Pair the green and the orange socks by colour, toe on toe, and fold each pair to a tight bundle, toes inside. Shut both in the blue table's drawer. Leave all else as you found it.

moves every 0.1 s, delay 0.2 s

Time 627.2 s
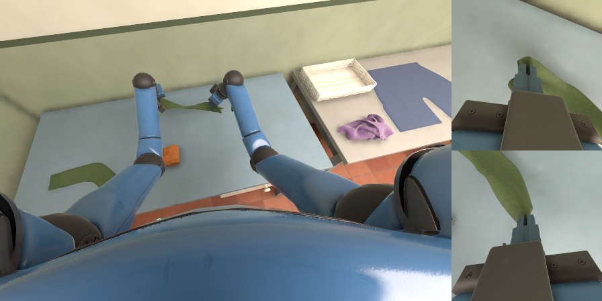C564 R482661396457585529556500583003e534631305 L413661404480585548592500538004e436630299

B491522507
B488528509
B486534511
B483539512
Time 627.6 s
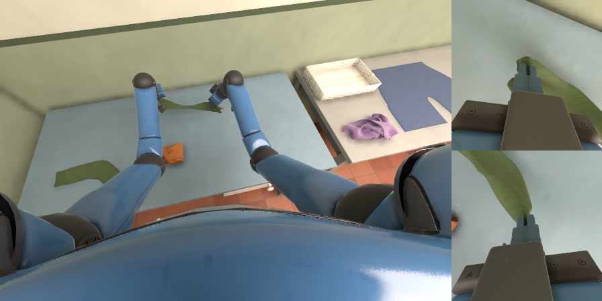C564 R482661396456585529556501583003e533631305 L413661404480585548592500538004e436630299

B481543513
B480546514
B480547515
B480548515
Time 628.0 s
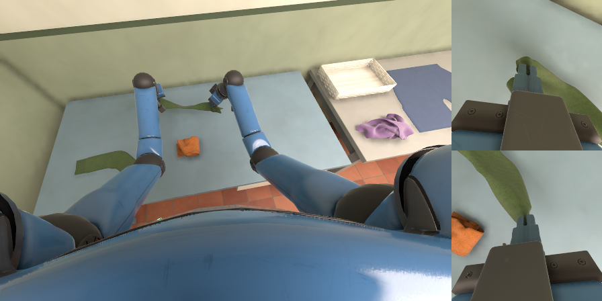C564 R482661396456585529556500583003e533631305 L413661404480585548592500538004e436630299

B479548515
B480546514
B481544514
B483540513
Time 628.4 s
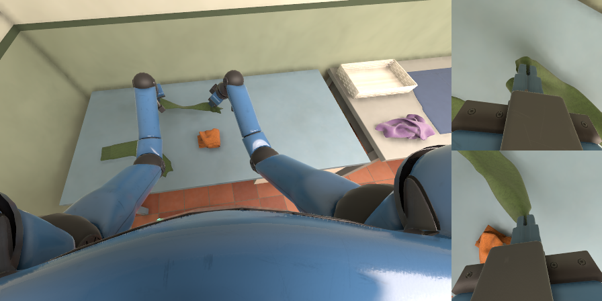C564 R483661396457585529556500583003e532631304 L413661404480585548592500538004e434630297

L501500500 B485535511
B487530509
R502500501500499500500 B490524507
B493517505
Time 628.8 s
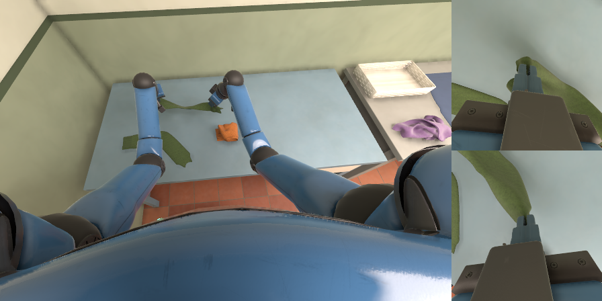C564 R483661396457585529556500583003e533631305 L413661404480585548592500538004e436631298

R502500500500500500500 B496509503
hold
hold
hold
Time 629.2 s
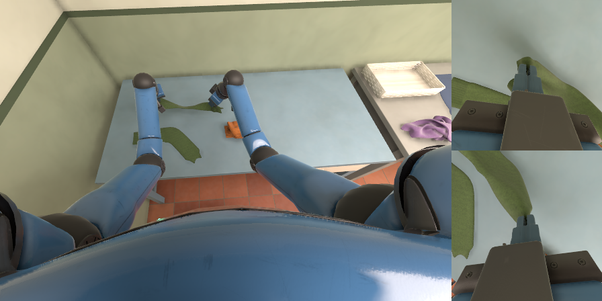C564 R483661396457585529556500583003e535631306 L413661404480585548592500538004e438631299

hold
hold
hold
R487506482500504500500 L488506490500504500500
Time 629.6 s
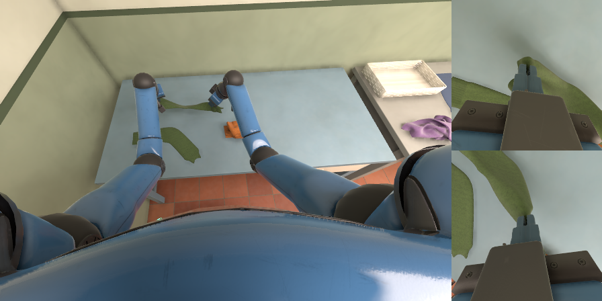C564 R482661396457585529556500583003e534631306 L413661404480585548592500538004e437630299

R475513465500507500500 L477512481500507500500
R469516458500509500500 L471515477500508500500
R468514458500509500500 L471514477500509500500
R469515458500509500500 L472515477500509500500
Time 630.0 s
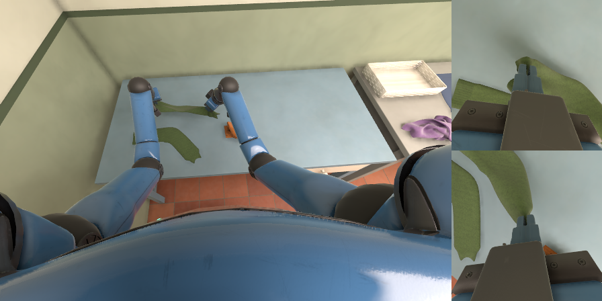C564 R473666384460585533563500578003e531637295 L405666398484585550595500530004e433634293

R471516460500508500500 L474516478500508500500
R475519462500506500500 L477518476500506500500
R479521463500504500500 L479520473500504500500
R484523464500502500500 L483523470500502500500
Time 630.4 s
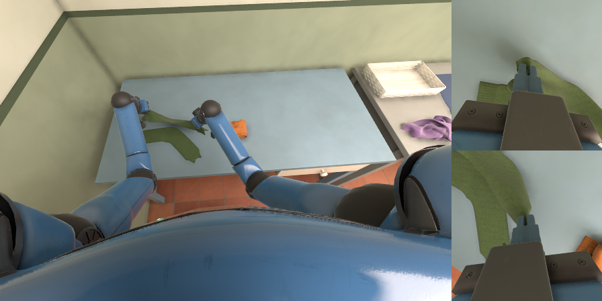C564 R462672368464585537571500570003e529642283 L395672389490585551598500519004e429639285

R487524466 L487524468
R490524472 L490523472
R493523477 L492522477
R494522480 L493522481
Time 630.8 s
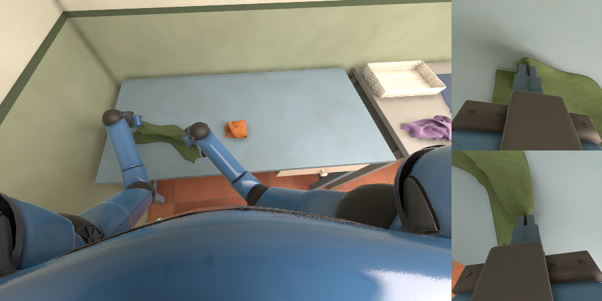C564 R455684352465585539573499568003e531646274 L387683375491585552599500516004e429644274

R494520483500500500510 L494521483500500500509
R497513490 L494513489
R500505496500500501524 L494506495500500500523
R502502498 L495503499
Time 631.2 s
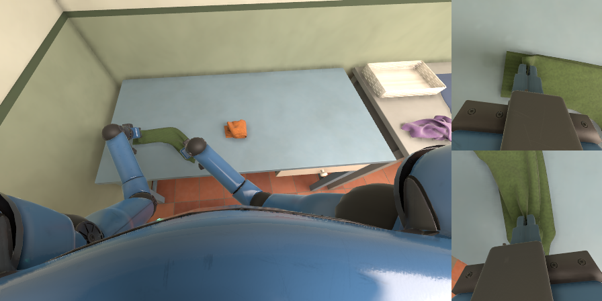C564 R452692345465585539573499568003e533647269 L384691368492585552599500516004e430646268

R502502499499500500537 L495502500499500500523
R501502499 L495502499
R501502499 L495503499
hold
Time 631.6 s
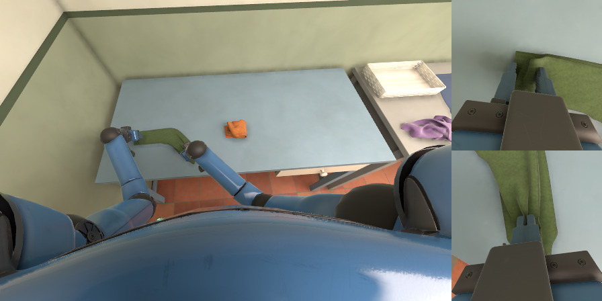C564 R453692344464585538573500568023e533647269 L381692367492585552599500516040e429645269

hold
hold
hold
hold
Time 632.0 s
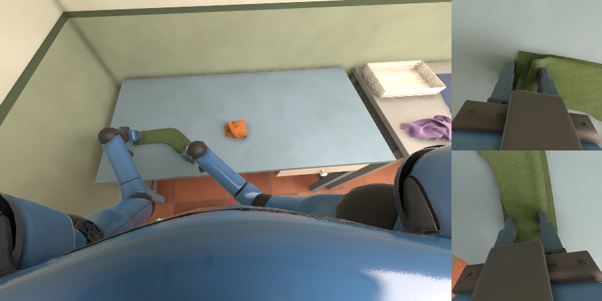C564 R453692344464585538573500568040e533647269 L381692367492585552599500516040e428645269

R503480501 L502480499
R507460503 L507460497500501501504
R520460508 L521462493500507501500
R535472512 L534477487499514501508
R545483516 L544488484498517502500
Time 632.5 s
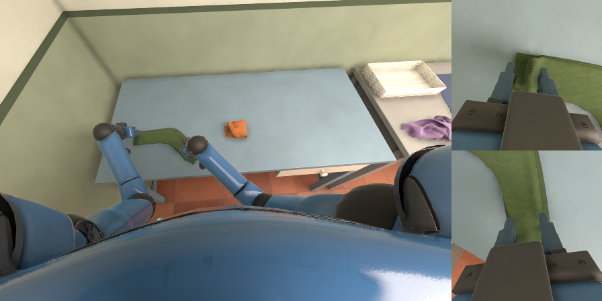C564 R460678346465585538573500568040e535647269 L387679364495585552600501509048e431646268

R548489518 L549495482498519502505
R549493518 L550499481498519502500
R548494517 L550499480499519502504
R548494517 L551499480499519502500
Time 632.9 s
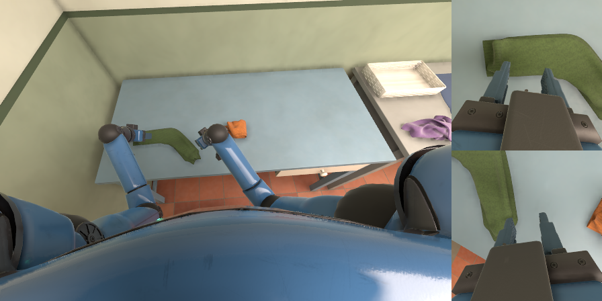C564 R480674353464585538573500568040e542649268 L408677356506587550598504482057e437649259

R548493517 L551499480498519502504
R548493517 L551499480498519501500
R548494518 L550498480498519501505
R549494518 L550498479498519502500
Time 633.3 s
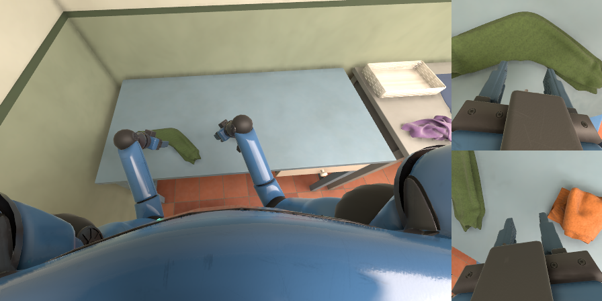C564 R499671360464585538573500568040e547649268 L427676348515588546591506458061e443651250

R545494516 L550499479499520502504
R527496509 L550499479499519501500
R509499503 L546499480498517501500
L528499487499511501500
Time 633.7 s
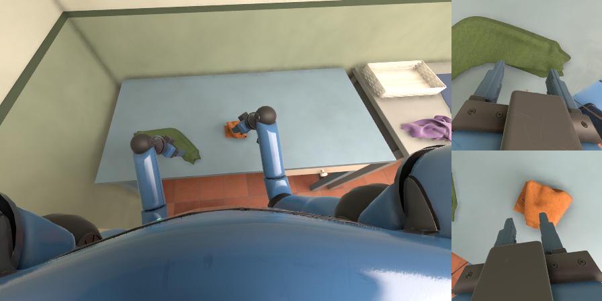C564 R517669366464585538573501568040e550649271 L449676339524589538575508434070e445651242

L509499496
L501500500499501499500
hold
hold
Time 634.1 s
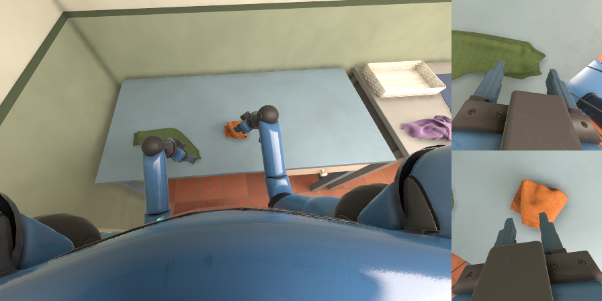C564 R517669367465585538573500568040e550649271 L456676336527590534568508427070e446651241

L507520508
L513539515
L511540513
L506530508501500500486
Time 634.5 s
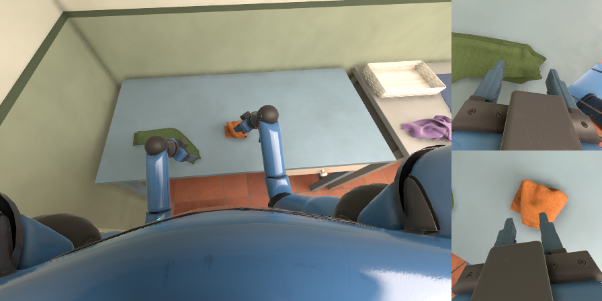C564 R517669367465585538573500568040e550649271 L459687340527590534568507427070e446651242

L502517505
L499505503502500501490
L497501504503500502490
L496501505503500503490
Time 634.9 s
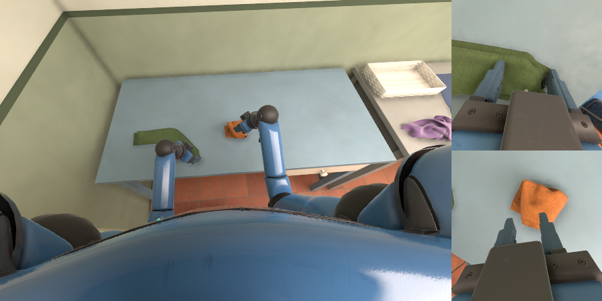C564 R517669367465585538573500568040e550649271 L460692342527590535567508427070e446651242

L495501506503500504490
L496502505504500504490
L496503505507499506490
L495503506509499508490
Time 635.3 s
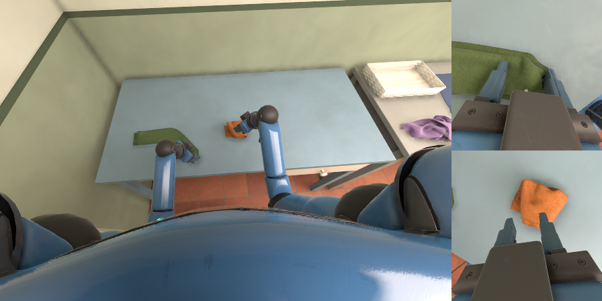C564 R517669367464585538573500568040e550649271 L459692343524589538567514427062e445651242

L494505508507500507490
L492507509504500504460
L492508509502499502460
L493508509502499503460
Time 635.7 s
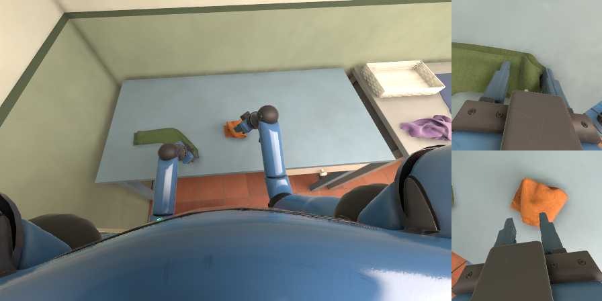C564 R516669367464585539573500568040e549649272 L458691344519588544566522428050e445651240

L495506508503499503460
L498505506503500502490
L500503503502500501493
R500500501 L499504503501500501493
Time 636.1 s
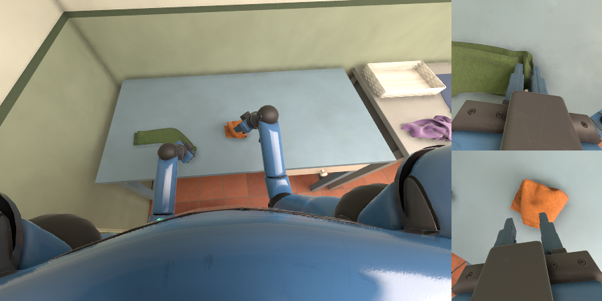C564 R517669367465585538573500568040e550649272 L457692345517587545565524428009e446651239

L500503501
L501504499500500500492
L501504499500500500492
L501503501
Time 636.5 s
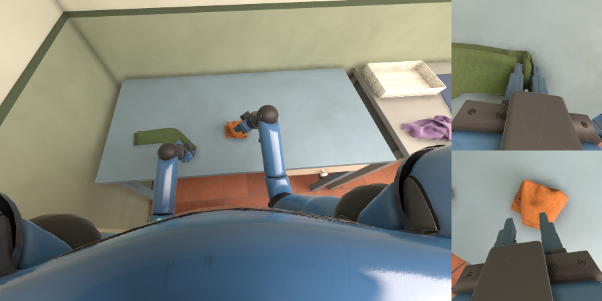C564 R517669367465585538573500568040e550649271 L457692345517587546565525429007e446651239

hold
hold
L495482508499493499500
L488462516499485498500
L480456520499483498500
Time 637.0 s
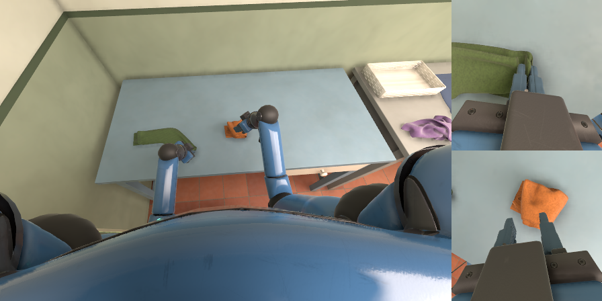C564 R517669367465585538573500568040e550649271 L456690346515587546568524431007e446651241

L473460521498483498500
L466466522498484498500
L461472522499484498500
L456480522499484498500
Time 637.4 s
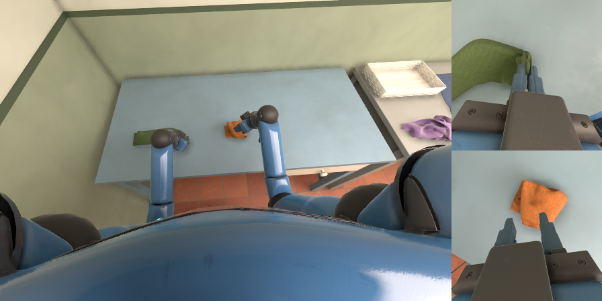C564 R517669367465585538573500568040e550649271 L445672356506588547584521450007e445650254

L453487522499485498500
L452496520499484498500
L451504518499483498500
L452513515500483498500
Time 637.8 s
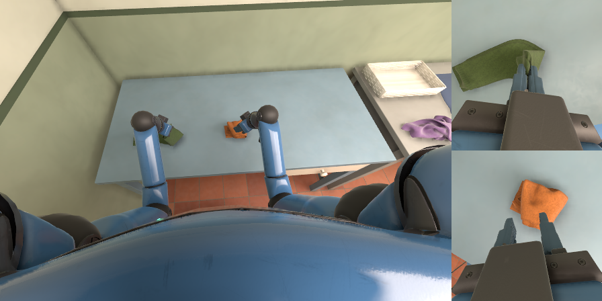C564 R517669367465585538573500568040e550649271 L424666365498589546595517472007e440647267

L455522511500483498500
L461530506500482498500
L469535503501482498500
L480535498501485498500
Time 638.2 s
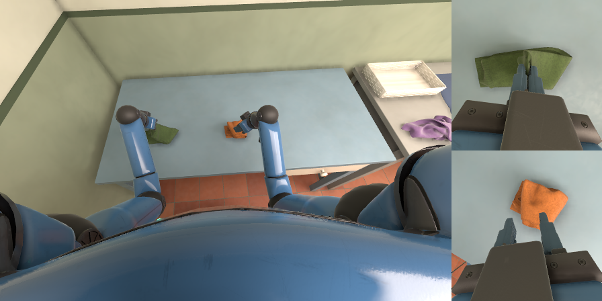C564 R517669367465585538573500568040e550649271 L404675370490590543599513498007e435645272

L492530495500488498500
L509518498500493499500
L521506502501497500527
L516501502
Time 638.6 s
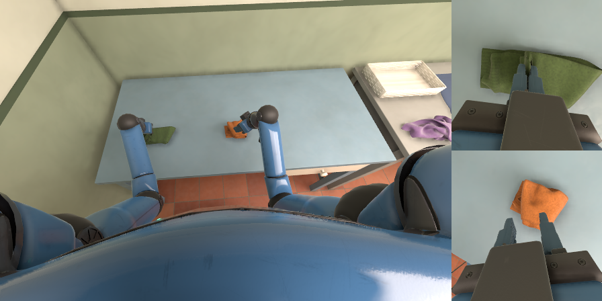C564 R517669367465585538573500568040e550649271 L399687369485590541598510515007e436646271

hold
hold
hold
hold
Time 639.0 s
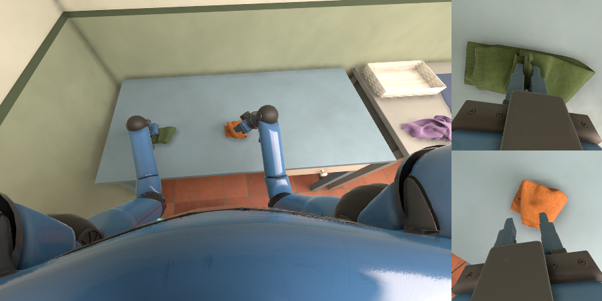C564 R517669367465585538573500568040e550649271 L404688370484589542598510517028e437646270

hold
hold
L511498501
L520497503
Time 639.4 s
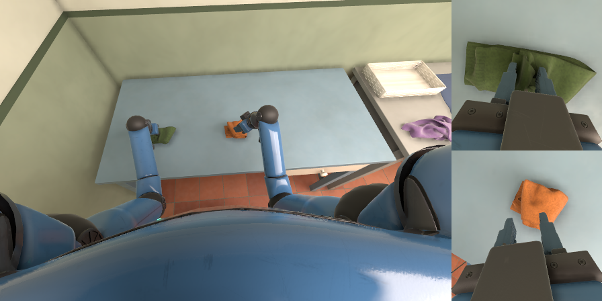C564 R517669367465585538573500568040e550649271 L405688370484589542598510517034e437646270

L524497504
L524495504
L524484503
L523474501500500500516
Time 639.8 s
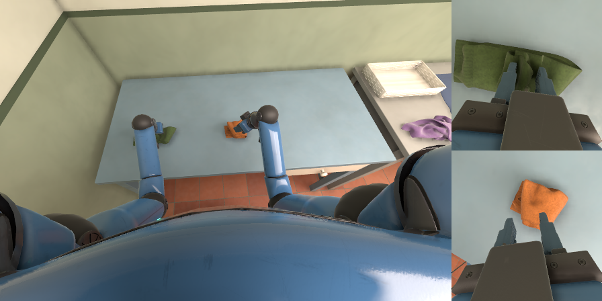C564 R517669367465585538573500568040e550649271 L414686372484589542598510517034e440646270

L520475496501501500500
L518484491502501499534
L517490487503500499500
L515493486504500499500
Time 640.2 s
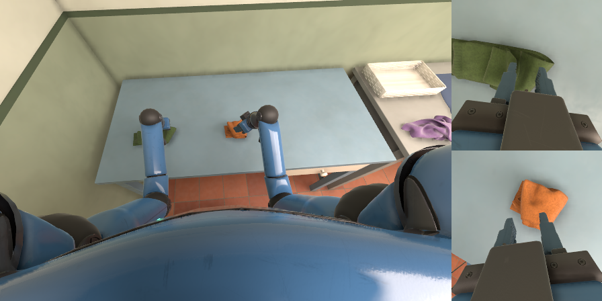C564 R517669367465585538573500568040e550649271 L422678371484589543598510516034e442647268

L509496491
hold
L500500500
hold
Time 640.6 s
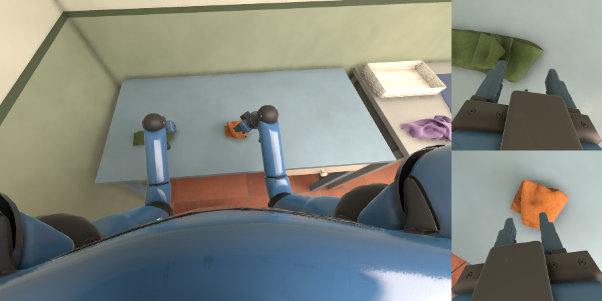C564 R517669367465585538573500568040e550649271 L428675366485587546598508517068e444648264

hold
hold
hold
hold
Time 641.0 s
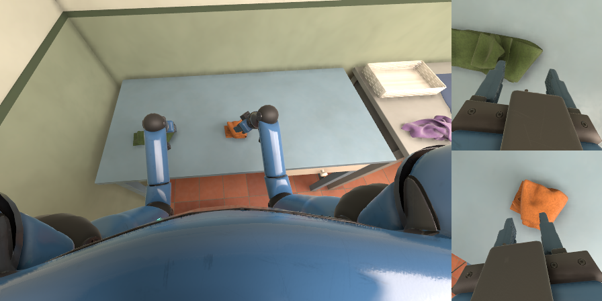C564 R517669367465585538573500568040e550649271 L428675366485587546598508516068e444648263

L501515512500500500494
L500529523500500501492
L498530521
L497526512
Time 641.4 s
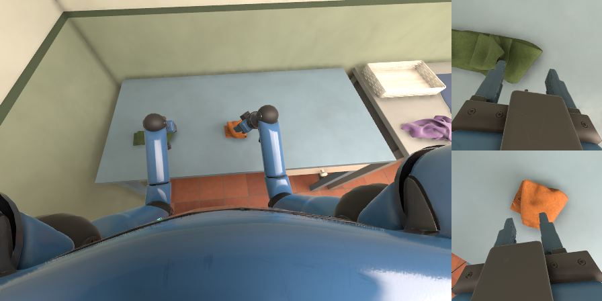C564 R517669367465585538573500568040e550649271 L428680370485587546598508517068e443648267

L495522506
L495518501500500500488
L496510499500500501500
L497503499500500502490
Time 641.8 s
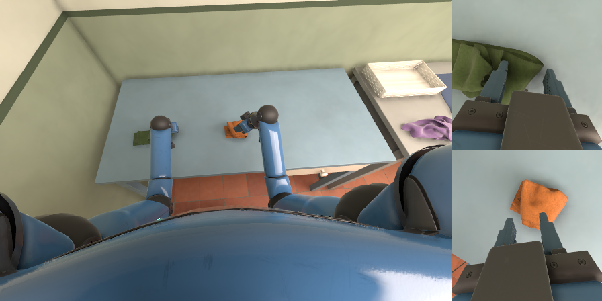C564 R517669367465585538573500568040e550649271 L426692375484587546598509517048e443647269

L497503499499500503490
L497503499499500503490
L497503499499500504490
L497503499498500505490
